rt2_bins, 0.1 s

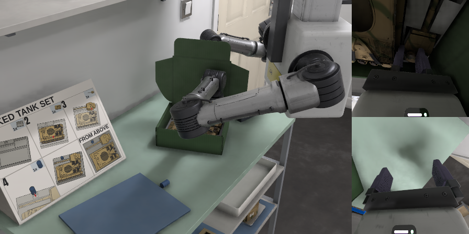R 304 -450 107, 33 0 -94, 0 -100 0, 94. L 266 -144 50, -1 1 -100, -24 -97 0, 28. Base. Camera 481 1198 832, -5 -87 -49, -100 5 1

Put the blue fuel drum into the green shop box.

0 128 128 128 128 128 128 0 129 131 139 128 128 128 160 128 128 128
